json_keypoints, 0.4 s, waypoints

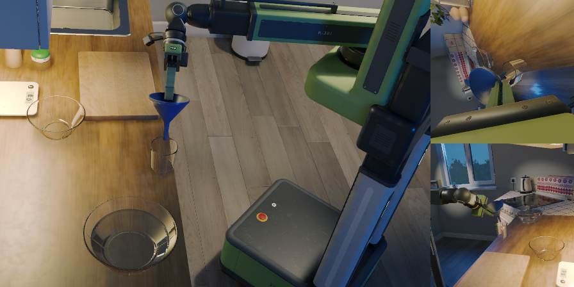R 386 574 197, -47 64 -60, 34 -50 -80, 6. Camera -411 1696 1265, 36 -66 -66, -80 -58 14
{"arm": {"points": [443.2, 497.0, 269.1, 382.0, 580.6, 207.2, 390.6, 567.7, 186.7]}}

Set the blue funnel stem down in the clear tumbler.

{"arm": {"points": [428.3, 520.3, 255.7, 373.0, 594.5, 178.7, 381.0, 583.0, 164.5]}}
